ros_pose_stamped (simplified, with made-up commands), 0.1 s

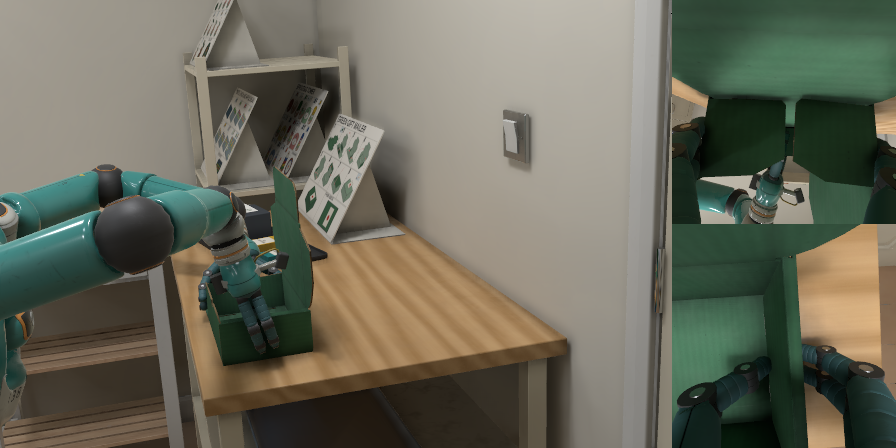R 547 -101 32, 25 -4 -97, -1 -100 3, 21, tips 0 -20 143, 12 18 144, -12 18 144. L 543 107 40, -2 -87 -50, 100 -2 -1, 126, tips 0 87 138, 12 -77 144, -12 -78 143. Base. Camera 389 -1341 539, 22 94 -25, 97 -24 -6
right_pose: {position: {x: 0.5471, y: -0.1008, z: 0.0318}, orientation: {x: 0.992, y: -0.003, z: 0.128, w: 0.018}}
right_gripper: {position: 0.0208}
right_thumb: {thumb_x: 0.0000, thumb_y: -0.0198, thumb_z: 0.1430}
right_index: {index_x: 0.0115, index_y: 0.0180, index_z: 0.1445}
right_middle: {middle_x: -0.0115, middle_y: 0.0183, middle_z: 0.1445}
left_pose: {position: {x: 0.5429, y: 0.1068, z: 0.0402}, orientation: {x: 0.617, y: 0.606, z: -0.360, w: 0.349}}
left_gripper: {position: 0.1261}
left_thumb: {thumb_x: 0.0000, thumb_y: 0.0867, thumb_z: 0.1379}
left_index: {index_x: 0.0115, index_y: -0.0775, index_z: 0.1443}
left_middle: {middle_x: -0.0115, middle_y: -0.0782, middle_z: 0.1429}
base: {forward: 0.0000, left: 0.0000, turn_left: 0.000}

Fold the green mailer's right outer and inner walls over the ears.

right_pose: {position: {x: 0.5461, y: -0.1030, z: 0.0287}, orientation: {x: 0.992, y: 0.002, z: 0.124, w: 0.001}}
right_gripper: {position: 0.0033}
right_thumb: {thumb_x: 0.0000, thumb_y: -0.0103, thumb_z: 0.1400}
right_index: {index_x: 0.0115, index_y: 0.0085, index_z: 0.1425}
right_middle: {middle_x: -0.0115, middle_y: 0.0093, middle_z: 0.1425}
left_pose: {position: {x: 0.5431, y: 0.1064, z: 0.0392}, orientation: {x: 0.617, y: 0.606, z: -0.361, w: 0.350}}
left_thumb: {thumb_x: 0.0000, thumb_y: 0.0694, thumb_z: 0.1460}
left_index: {index_x: 0.0115, index_y: -0.0593, index_z: 0.1508}
left_middle: {middle_x: -0.0115, middle_y: -0.0646, middle_z: 0.1480}
